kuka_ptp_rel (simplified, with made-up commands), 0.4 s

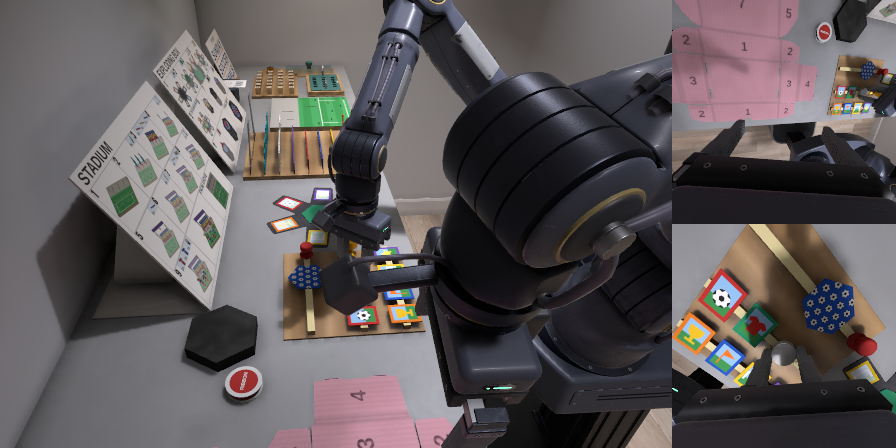R joints -8 43 26 106 -45 54 11, 408 -30 30, 0 0 -100, 78 -62 0, 35. L joints 20 5 0 84 -5 89 -21, 383 372 254, 0 -26 -96, 0 -96 26, 110. Torso joints 443. Base. Camera 491 612 567, -6 -82 -57, -100 7 1

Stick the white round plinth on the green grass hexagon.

R: PTP_REL {A1 0.00, A2 -0.92, A3 0.57, A4 -0.39, A5 0.96, A6 1.25, A7 -0.67}
R: GRIP(27.4)
